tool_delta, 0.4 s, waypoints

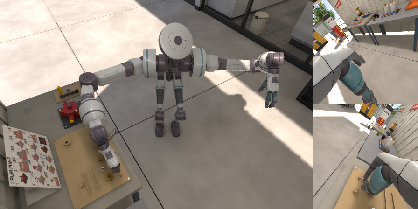R -250 1166 511, 1 100 -3, 47 -3 -88, 5, tips 20 40 153, 24 77 155, 9 55 81. L 707 971 909, 0 100 0, -2 0 100, 119, tips 21 14 152, 30 -130 154, 6 -130 154. Base. Camera 1230, 0 75 66, 100 0 0

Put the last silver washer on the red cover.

R448357479500500500495t501506498i501494498m500500500 L501500499500500500500 B500500500
